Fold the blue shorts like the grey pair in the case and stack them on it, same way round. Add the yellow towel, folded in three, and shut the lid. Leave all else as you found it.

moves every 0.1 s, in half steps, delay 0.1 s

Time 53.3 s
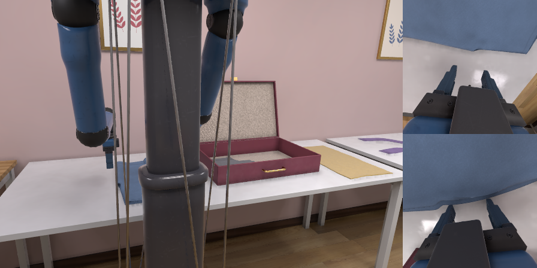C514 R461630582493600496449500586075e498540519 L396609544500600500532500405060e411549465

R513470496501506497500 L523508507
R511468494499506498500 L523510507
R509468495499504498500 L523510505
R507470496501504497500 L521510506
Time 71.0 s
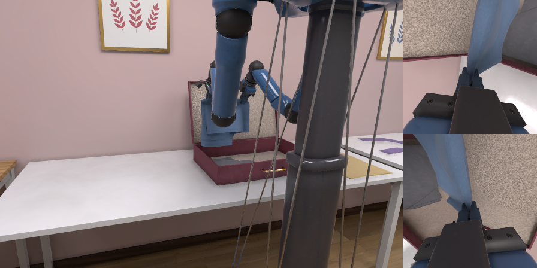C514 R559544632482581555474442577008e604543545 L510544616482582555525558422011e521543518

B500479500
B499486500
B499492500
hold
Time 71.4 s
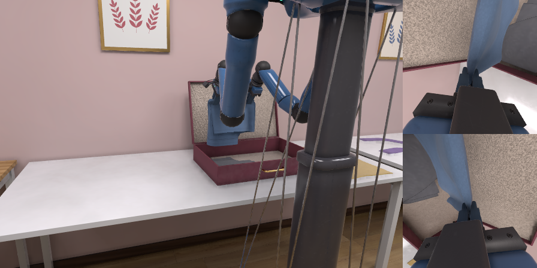C514 R567544634482581555474442577008e613543548 L518544619482582555525558422011e530543521

hold
hold
hold
hold
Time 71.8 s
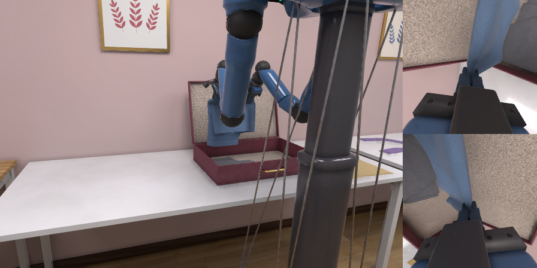C514 R566544634483581556474442577008e614543548 L517544618482581555525558423011e531543521

hold
hold
hold
hold
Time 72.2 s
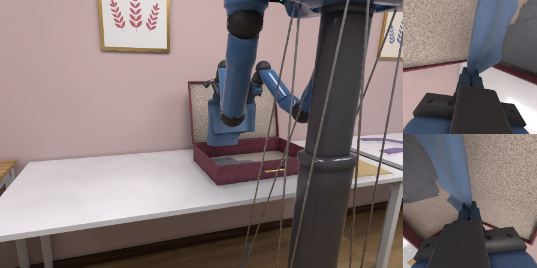C514 R567544634482581555474442577008e614543548 L518544618482581555525558422011e531543521

R498500501 L498500501
R497502503 L497502503
R496504508 L496506508
R494508513 L494508513
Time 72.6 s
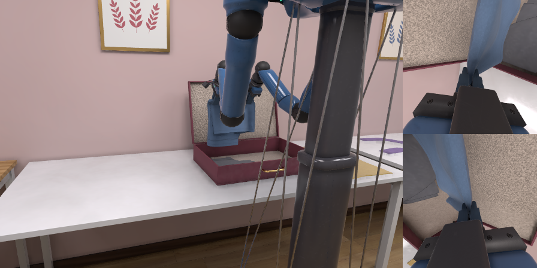C514 R566544635482581555474442577008e613543548 L517544619482582555525558422011e531543521

R491512518 L491510518
R487516519 L487514519
R486520521 L485522520
R486524521 L486526521
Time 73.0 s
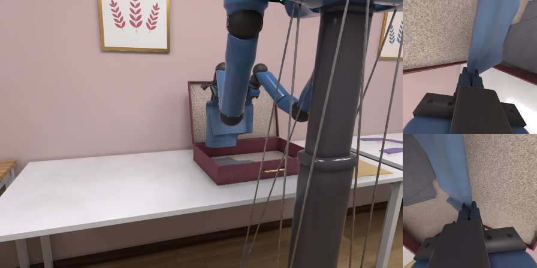C514 R564548639483581555474442577008e613542550 L515548623482582555525558422011e530542523

R486526521 L488528521503498501500
R489530518 L489530518
R493534511501498502500 L493532511
R497536503 L497534503
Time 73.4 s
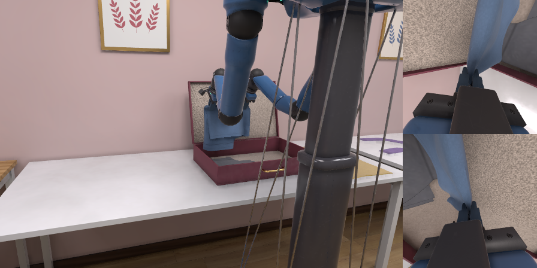C514 R561555644482581555474442577008e612541551 L512555628481581555526559423011e529542523

R499538498 L499538498500500500500
R501538497 L501540496
R501540496500500500500 L501540496497500499500
R503540495498500501500 L501540496
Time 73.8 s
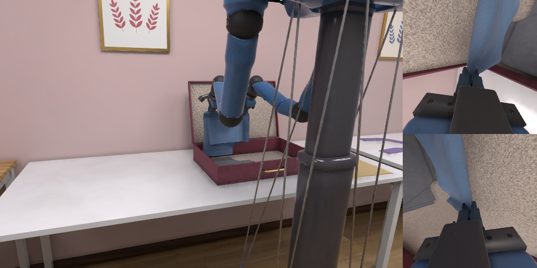C514 R560564644482581555474442577008e613542549 L512564628482581555526558423011e529543521

R502538493498500501500 L502538493
R504536488497500499500 L504538488498500501500
R506536481 L506534481497500499500
R507534477 L509532476497500499500
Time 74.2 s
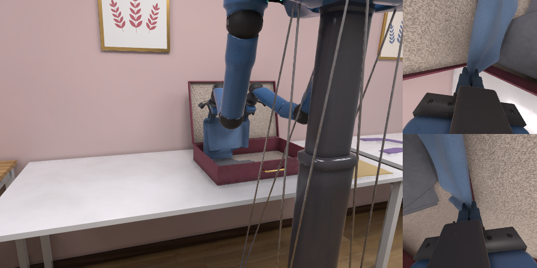C514 R561573642482583553474444578008e615544547 L512573626482583554526556422011e530544518

R508532474498500501500 L510532473
R510532472 L510532472497500499500
R508530474497500499500 L508532472
R509530476497500499500 L509530476497500499500
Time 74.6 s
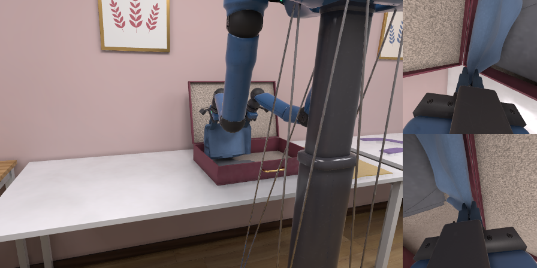C514 R563580636482584552474445579008e618546542 L514580620483584552527555421011e531546512

R509530476497500499500 L509530476496500499500
R508530474496500499500 L508530474496500499500
R509526476496500499500 L507528477497500499500
R508524479497500499500 L506524479497500499500
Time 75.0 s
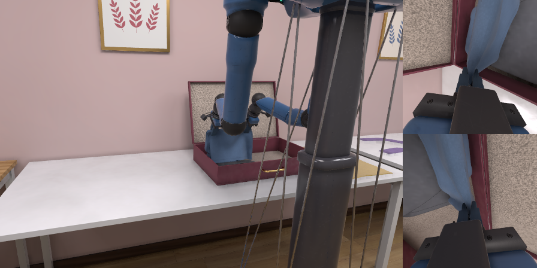C514 R565587631483585549473448581008e620548538 L516587615483585550527552419011e531548507

R506520481497500499500 L506520481
R505516484 L505516484497500499500
R504512486 L504512486
R503510491498500501500 L503510489498500501500
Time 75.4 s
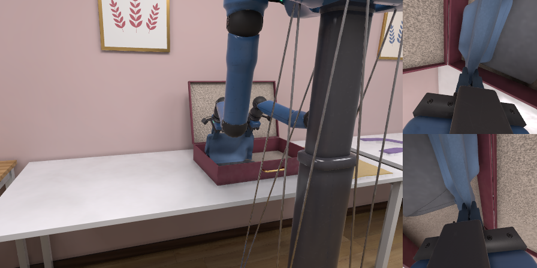C514 R566591627484586548473449582008e622549535 L517591611484586548527551418011e532549503

R504506492 L504506492498500501500
R503504495 L503504495
hold
hold
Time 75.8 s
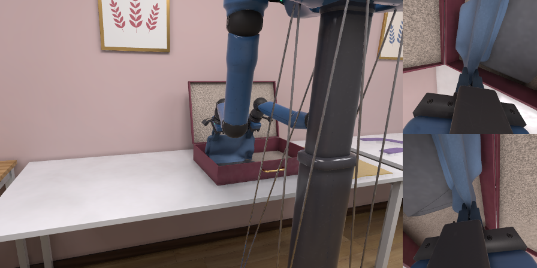C514 R567593626484587547473450582008e623549533 L518593609484587547527550418011e532549502

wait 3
L498498501
R498498501
hold
hold
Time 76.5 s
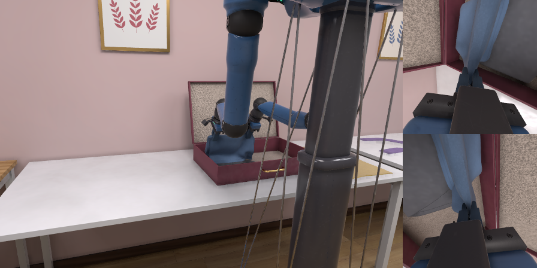C514 R566593626484587547473450582008e623549534 L518593610484587548527550418011e532549502

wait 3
R500494500499500498500 L501494502
R501488502 L499488503497500499500
R497478505497500499500 L497478505496500499500
R497470509495500497500 L497470509495500497500
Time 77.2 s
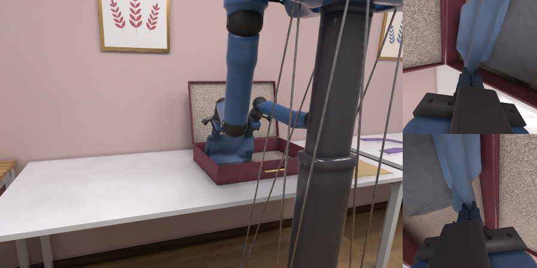C514 R566592626484587547472450582008e623549534 L518592610484587547528549418011e532549503

R496460514493502498500 L496460514492500496500
R496454518491502497500 L496454518491502497500
R493452523491500497500 L495454523491502497500
R492454526491500497500 L492456526491500497500
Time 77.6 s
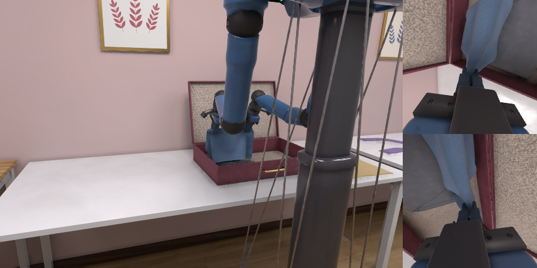C514 R565584629486590542472455585008e619547540 L517583613486590542528545415011e531547510

R492458526491500497500 L492458528491500497500
R490462528491500497500 L492460528491500497500
R489462531491500497500 L489462531489500497500
R490462533491500497500 L488464535489500497500
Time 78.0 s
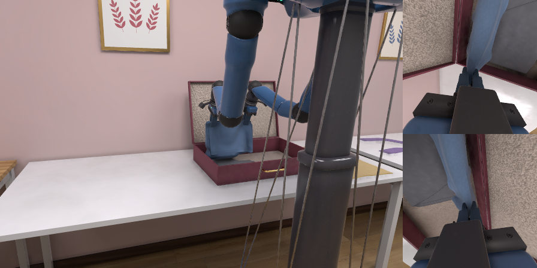C514 R563574635489593536471462588008e613542550 L515574619489593536529537412011e529542522

R487464538491500497500 L487466538491500497500
R487468542491500497500 L486468540491500499500
R487476544491500497500 L487474544491500499500
R487486542491500497500 L487484542492500496500
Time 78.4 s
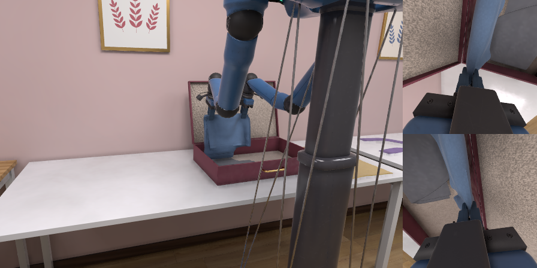C514 R560567644491595529470470590008e607534562 L512567628491595528529530409011e527534535

R487498538 L487498538495500497500
R490508533 L488508533
R492510521 L492510521
R496506512500500500500 L496508512
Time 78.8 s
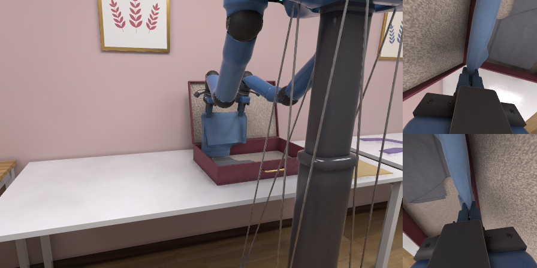C514 R558567652493597525469474592008e603526571 L509567637492597524530525408011e524526545

R499506503 L499506503
R501506497 L501504497
R503510491 L503508491
R504510486 L506512485
